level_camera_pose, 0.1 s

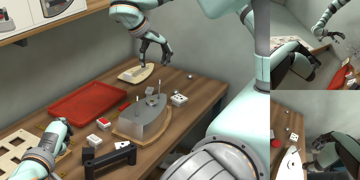R 67 449 974, 0 100 0, 95 0 32, 51, tips 13 7 105, 20 71 105, 5 71 105. L -134 484 664, 18 53 83, -12 85 -51, 0, tips 18 -37 67, 15 -39 104, 5 -37 62. Base. Camera 650, 1 49 87, 100 -3 0
R517612493500600500595500532051t500500500i500500500m500500500 L467621416518553583488585449000t500500500i500500500m500500500 B500500500

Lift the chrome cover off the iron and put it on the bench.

R517626491500600500596500529051t500499500 L466621416i500499501
